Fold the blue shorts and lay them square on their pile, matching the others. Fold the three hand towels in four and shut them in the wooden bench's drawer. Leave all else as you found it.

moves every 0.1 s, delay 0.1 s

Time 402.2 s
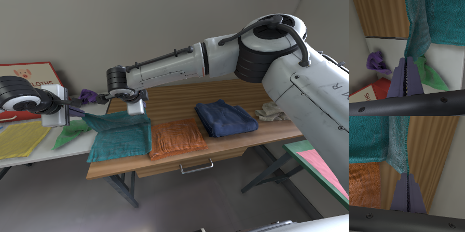C542 R466583358494575566484434574002e541511305 L400584344478575562516566426003e373528239 E488542

R505519483501500500500 L505519483501500500500
R505518483502500500500e497502500 L505519483502500500500
R505518483e496503500 L505519483
R504518483501500500500e496504500 L505518484501500500500
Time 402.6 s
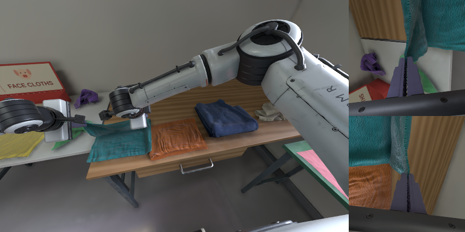C542 R468591350494573568484432572002e541513306 L402592336477574564516567428003e371532235 E488542

R505519484501500500500 L505518484501500500500
R505519484502500500500 L505519484502500500500
R505519483 L504519483
R504518483501500500500 L504519483501500500500
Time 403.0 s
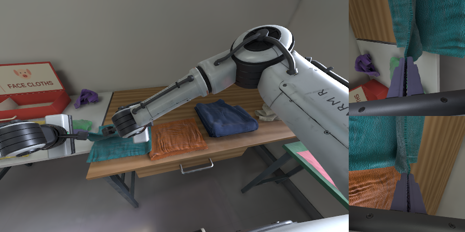C542 R470600343494572569485431571002e539516306 L404600329477572566516569429003e369535231 E488542

R504518483501500500500 L504519484e499505495
R505519484 L505519484501500501500e499505496
R504518484501500500500 L505518484e499506496
R503514487 L503515487
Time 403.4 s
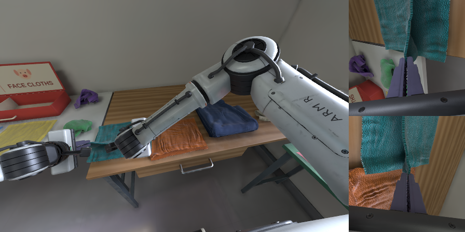C542 R472608336494571570485430570002e537520306 L406609322477571567515570430003e369538229 E488542

R502509492 L502510491
R501505496 L501505495
R501502498
hold
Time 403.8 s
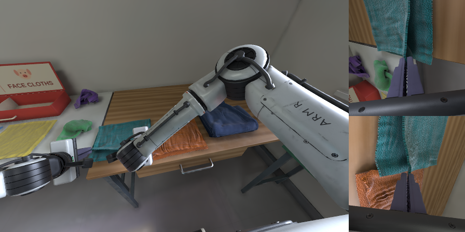C542 R473611333494571571485429569002e536521306 L407612319477571567515570431003e369539228 E488542

hold
R500502499 L500502499501500500500
R500505497501499500500 L500505497
R500507495 L500508494
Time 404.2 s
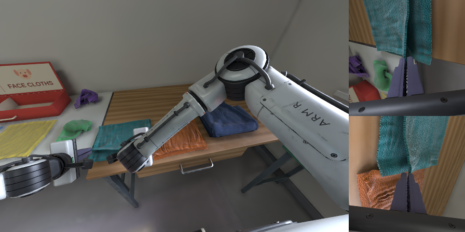C542 R473612332494570571485429569002e535522306 L407613318477570567515571431003e369540228 E488542

R500509494 L500510493
R500510493 L501511492
R500509494 L501510492
R501507495 L500508494
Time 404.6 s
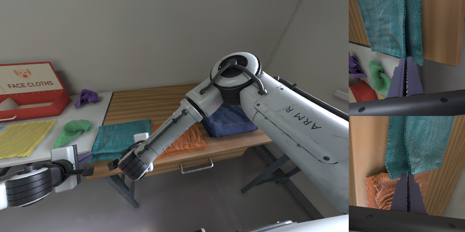C542 R473616329493570571485429569002e533525306 L407618315477570567515571431003e368542226 E488542

R501505496 L499505496
R500503498 L500503498
Re496498498 L500501499
L500500500
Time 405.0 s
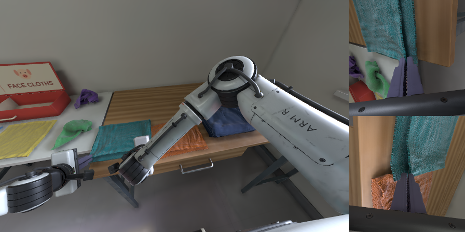C542 R473618328493570571485429569002e532526305 L407619314477570567515571431003e368542226 E488542

hold
hold
R501500499 L500500499
R501500498 L500500498
R501500498 L500501496
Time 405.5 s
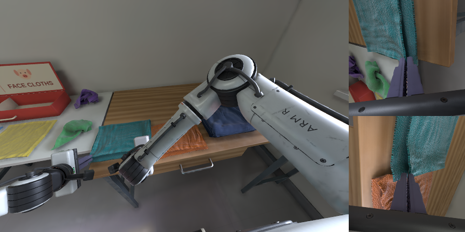C542 R473618328493570571485429569002e532525305 L407619313477570567515571431003e368542225 E488542

R501500497500501500500 L501501495
R501500496 L501501495
R501500496 L501500496
R501500497 L500500497
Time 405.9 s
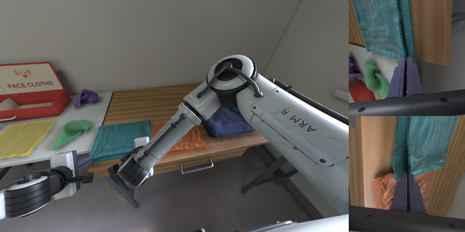C542 R474618327494570571486429569002e532525305 L407620311477570567515571431003e368542224 E488542

R501500498 L500500497
hold
hold
hold
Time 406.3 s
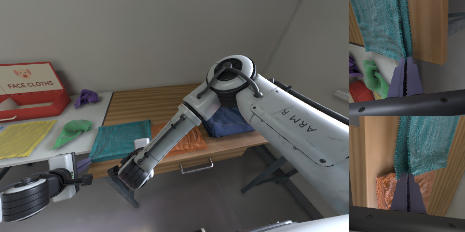C542 R474618326494570571486429569002e532525305 L407620310477570567515571431003e368542224 E488542

R500499500499500500512 L500500500500500500511
hold
R501497497 L501498497
R501495494 L502496494
R502492490 L502494490
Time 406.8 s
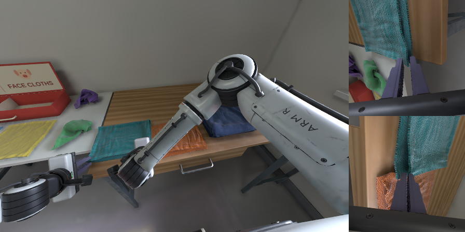C542 R474617325494571570486430570010e533525305 L408619309477570567515571431014e368542223 E488542

R503489486 L502491486
R503485483 L504486483
R503481483 L504481483
R503476485 L503482488
